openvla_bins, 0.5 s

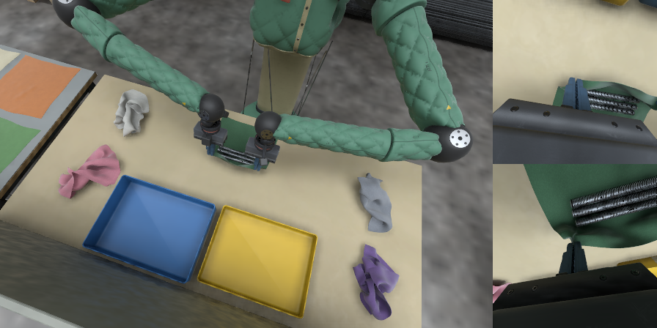R -138 -48 870, -12 62 78, 95 31 -10, 2. L 43 11 851, -13 62 78, -95 -31 9, 2. Base. Camera 847, 4 -39 -92

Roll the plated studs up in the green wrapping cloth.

136 108 140 93 116 132 0 136 108 140 93 117 131 0 128 128 128
